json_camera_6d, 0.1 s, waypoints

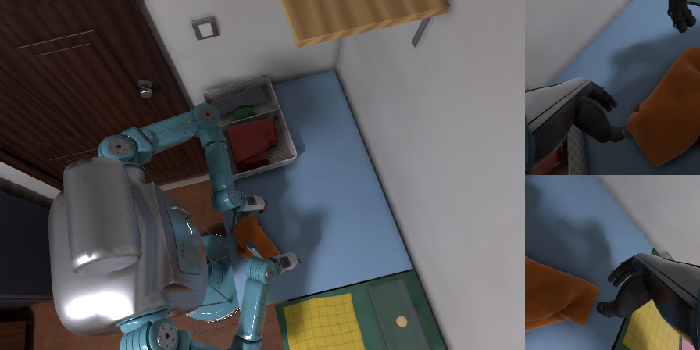R 70 318 1119, -9 42 90, 94 -25 21, 46, tips 15 16 124, 21 77 125, 4 77 125. L -37 143 1191, -11 43 90, -92 30 -25, 45, tips 15 -17 124, 21 -77 126, 4 -77 126. Base. Camera 2044, -7 -37 -93
{"right": {"position": [0.070, 0.318, 1.119], "rotation": [-0.316, -0.872, 0.374, 0.944, -0.250, 0.214], "gripper": 0.046, "thumb": [0.015, 0.016, 0.124], "index": [0.021, 0.077, 0.125], "middle": [0.004, 0.077, 0.125]}, "left": {"position": [-0.037, 0.143, 1.191], "rotation": [0.378, 0.851, -0.365, -0.920, 0.300, -0.253], "gripper": 0.045, "thumb": [0.015, -0.017, 0.124], "index": [0.021, -0.077, 0.126], "middle": [0.004, -0.077, 0.126]}, "base": [0.000, 0.000, 0.000]}

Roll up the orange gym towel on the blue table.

{"right": {"position": [0.062, 0.312, 1.139], "rotation": [-0.317, -0.872, 0.373, 0.942, -0.243, 0.230], "gripper": 0.046, "thumb": [0.015, 0.016, 0.124], "index": [0.021, 0.077, 0.125], "middle": [0.004, 0.077, 0.125]}, "left": {"position": [-0.042, 0.169, 1.205], "rotation": [0.321, 0.869, -0.376, -0.939, 0.240, -0.246], "gripper": 0.046, "thumb": [0.016, -0.016, 0.125], "index": [0.021, -0.077, 0.126], "middle": [0.004, -0.077, 0.126]}, "base": [-0.001, 0.000, 0.000]}
